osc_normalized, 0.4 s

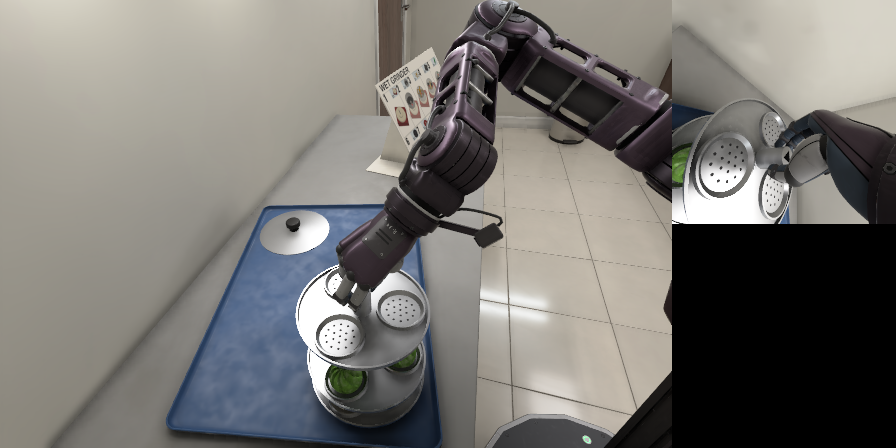R 503 -50 203, 28 -23 -93, 70 72 3, 20, tips 13 22 105, 20 54 105, 5 54 106, -9 35 47, -18 35 42. Base. Camera 486 258 555, 10 -79 -61, -99 -6 -9

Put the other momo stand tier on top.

[-0.004, -0.003, -0.061, 0.000, 0.000, 0.000, 0.87, 0.000, 0.000, 0.000, 0.000, 0.000, 0.000, 0.000, 0.000, 0.000, 0.000, 0.000, 0.000, 0.000, 0.000, 0.000, 0.000, 0.000, 0.000]
